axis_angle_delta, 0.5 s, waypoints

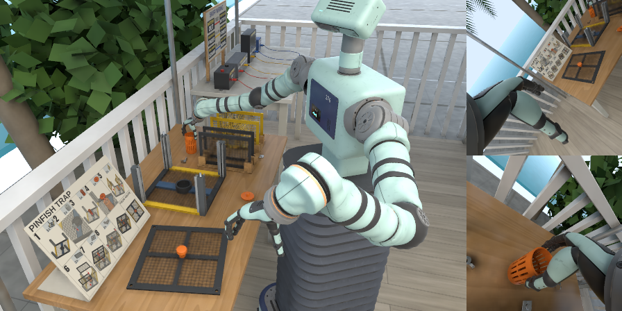R 420 -699 87, 0 0 -100, 58 -81 0, 62, tips 13 3 104, 20 78 106, 5 77 105. L 434 481 469, 0 0 -100, -71 71 0, 81, tips 13 10 103, 18 -89 104, 3 -90 105. Base. Camera 590 981 972, -19 -83 -52, -97 23 -2

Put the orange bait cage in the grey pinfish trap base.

right position: 0.0 0.0 -0.4; gripper: 5.4; thumb: 0.0 0.3 0.0; index: 0.0 -0.7 0.0; middle: 0.0 -0.4 0.0
left position: 0.0 0.0 0.0; rotation: -1.00 0.02 0.06 0.1
base: 0.0 0.0 0.0
